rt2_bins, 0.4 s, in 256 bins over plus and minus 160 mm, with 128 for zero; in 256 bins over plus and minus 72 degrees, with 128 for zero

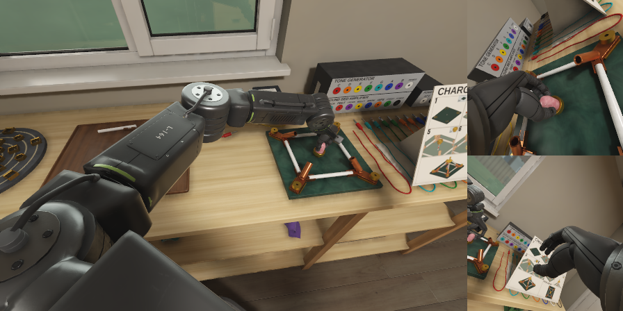R 511 -290 291, 58 27 -76, 69 32 64, 28, tips 13 19 105, 20 59 105, 5 60 105, -8 34 55, -18 33 50. L 681 46 63, -1 1 -100, -94 35 1, 20, tips 13 -22 104, 20 -54 105, 5 -55 105, -8 -37 47, -19 -35 43. Base. Head 32 48. Camera 121 40 549, 57 36 -74, 53 -85 0

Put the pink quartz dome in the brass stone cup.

0 128 128 128 128 128 128 166 128 128 128 128 128 128 128 128 128 128 128 128 128 128 128 128 128 128 128 128 128 240 128 130 128 128 128 128 128 128 128 128 128 128 128 128 128 128 128 128 128 128
